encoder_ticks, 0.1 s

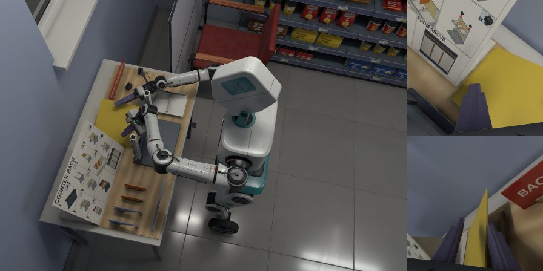R joints 40 32 -46 74 -102 18 35, 712 -138 109, 78 55 -30, 0 -48 -88, 41. L joints 88 2 -105 68 -122 76 127, 628 23 102, 52 20 -83, 70 -66 28, 0. Torso joints 384. Base. Camera 175 748 1792, 3 -43 -90, -98 -20 7
2502,2416,1526,2888,887,2252,2451,41,3047,2065,853,2826,665,2917,3489,0,384,0,0,2048

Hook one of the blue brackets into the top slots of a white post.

2504,2420,1528,2895,875,2258,2467,10,3057,2069,860,2834,673,2927,3484,0,384,0,0,2048
